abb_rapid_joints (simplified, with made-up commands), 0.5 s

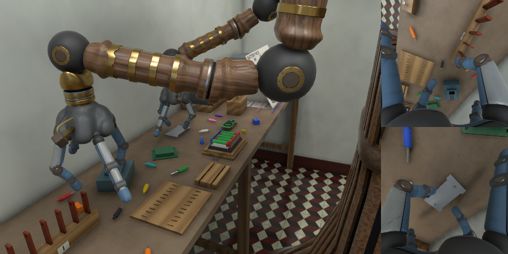R joints 35 41 -91 63 45 -69 40, 665 -170 37, 0 0 -100, 100 -6 0, 64, tips 0 -42 173, 144 0 160, 0 42 173, -146 0 157. L joints 12 3 11 101 0 -103 -134, 523 419 158, 1 0 -100, 36 93 0, 71, tips 0 45 179, 146 0 158, 0 -45 179, -144 0 160. Torso joints 634. Base. Camera 35 820 513, 46 -80 -39, -88 -47 -5
T_ROB_R: MoveAbsJ [34.9,41.1,-91.0,63.0,44.7,-69.3,40.4], v10, fine, tool0;
T_ROB_R: g_MoveTo 63.7;
T_ROB_R: Set_thumb [0.0,-41.7,173.5];
T_ROB_R: Set_index [143.8,0.0,159.6];
T_ROB_R: Set_middle [-0.1,41.6,173.4];
T_ROB_R: Set_ring [-145.9,0.0,157.2];
T_ROB_L: MoveAbsJ [11.5,2.6,11.2,100.8,-0.1,-103.0,-133.9], v10, fine, tool0;
T_ROB_L: g_MoveTo 70.6;
T_ROB_L: Set_thumb [0.0,45.2,179.4];
T_ROB_L: Set_index [145.8,0.0,157.9];
T_ROB_L: Set_middle [-0.3,-45.0,178.5];
T_ROB_L: Set_ring [-143.7,0.0,159.7];
Set_torso [634.5];
Set_base [0.0,0.0,0.0];

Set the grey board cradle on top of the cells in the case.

T_ROB_R: MoveAbsJ [32.1,40.1,-89.6,57.5,44.9,-65.8,38.6], v60, fine, tool0;
T_ROB_R: g_MoveTo 64.2;
T_ROB_R: Set_thumb [0.0,-41.3,173.5];
T_ROB_R: Set_index [146.4,0.0,157.2];
T_ROB_R: Set_middle [-0.1,42.0,173.7];
T_ROB_R: Set_ring [-145.5,0.0,157.7];
T_ROB_L: g_MoveTo 70.8;
T_ROB_L: Set_thumb [0.0,45.3,179.4];
T_ROB_L: Set_index [145.8,0.0,158.1];
T_ROB_L: Set_middle [0.1,-45.5,178.6];
T_ROB_L: Set_ring [-146.9,0.0,156.5];
Set_base [0.1,-0.1,0.0];
